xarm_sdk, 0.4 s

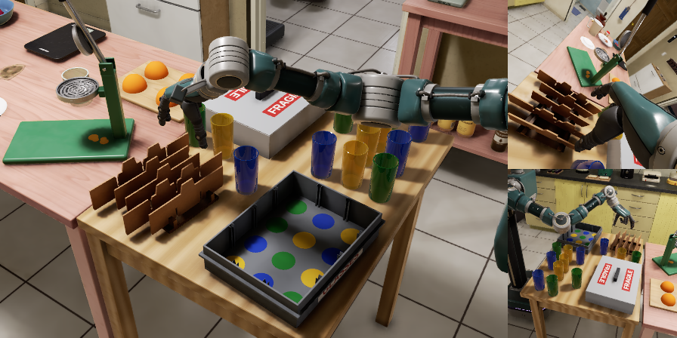R 716 -3 179, 8 -1 -100, 98 -20 8, 96, tips 15 -10 124, 24 100 125, 6 103 125, -10 40 66, -22 39 60. Camera 130 726 832, 39 -67 -63, -87 -50 0
arm.set_servo_cartesian([715.6, -3.4, 178.6, 175.4, -0.2, 78.3])
arm.set_gripper_position(850)
arm.move_thumb(15.1, -9.6, 123.7)
arm.move_index(23.6, 100.1, 125.4)
arm.move_middle(6.0, 103.3, 125.3)
arm.move_ring(-10.3, 39.8, 66.3)
arm.move_little(-21.6, 38.9, 60.3)

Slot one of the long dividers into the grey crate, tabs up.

arm.set_servo_cartesian([715.4, -2.3, 127.8, 175.4, -0.2, 78.3])
arm.set_gripper_position(521)
arm.move_thumb(15.2, 11.1, 124.3)
arm.move_index(23.6, 80.0, 125.6)
arm.move_middle(6.0, 83.1, 125.3)
arm.move_ring(-10.4, 39.9, 67.0)
arm.move_little(-21.4, 38.8, 60.5)
